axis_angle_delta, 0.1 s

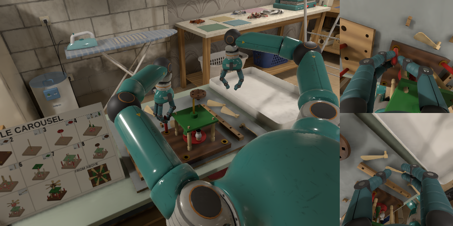R 551 -394 143, -6 -3 -100, -81 -58 6, 21, tips 0 -19 145, 12 18 147, -12 19 146. L 579 -15 114, 0 3 -100, 8 -100 -3, 3, tips 0 10 145, 12 -10 146, -12 -10 147. Base. Camera -108 403 671, 70 -45 -55, -58 -81 -8

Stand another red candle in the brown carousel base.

right position: 0.0 0.0 0.0; gripper: 2.1; thumb: 0.0 0.0 0.0; index: 0.0 0.0 0.0; middle: 0.0 0.0 0.0
left position: 0.0 0.0 -0.7; rotation: 0.99 0.14 0.00 0.7; gripper: 0.0; thumb: 0.0 -0.8 -0.3; index: 0.0 0.6 -0.3; middle: 0.0 0.5 -0.2
base: 0.0 0.0 0.0
